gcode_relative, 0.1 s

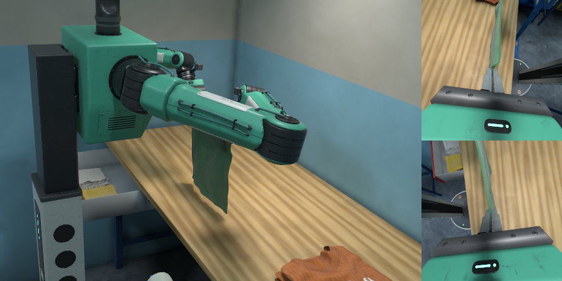R 423 -140 1105, 0 52 -85, 100 0 0, 3. L 423 130 1118, -1 -63 -78, -100 1 0, 3. Base. Camera -367 -1408 1696, 46 81 -37, 88 -47 6

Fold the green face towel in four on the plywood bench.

T1 G91 G1 X-1.5 Y-0.1 Z-3.6 A0.0 B0.0 C0.0 S0.0
T2 G91 G1 X-0.6 Y-0.4 Z-1.8 A0.0 B0.0 C0.0 S0.5
